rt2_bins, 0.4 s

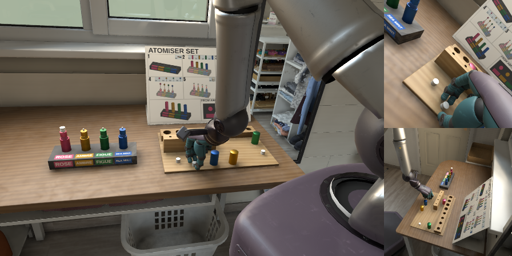R 505 -3 24, 6 -1 -100, 99 -9 6, 19, tips 15 30 124, 24 64 125, 6 64 125, -10 40 66, -21 39 60. Camera -31 339 479, 76 -45 -47, -48 -87 7

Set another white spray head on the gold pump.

0 128 128 128 128 128 128 229 128 130 128 128 124 128 128 124 128 128 128 128 128 128 128
